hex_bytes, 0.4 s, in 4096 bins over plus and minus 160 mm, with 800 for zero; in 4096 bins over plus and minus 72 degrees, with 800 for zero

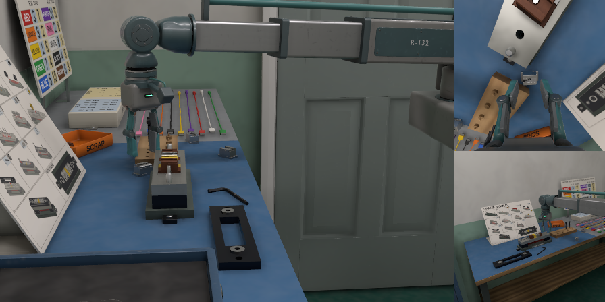R -170 308 1202, 0 100 0, -78 0 -63, 40. Base. Camera 1217, 0 25 97, 100 0 0

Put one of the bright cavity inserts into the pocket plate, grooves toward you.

8017FF8EF8008007F295F800800800
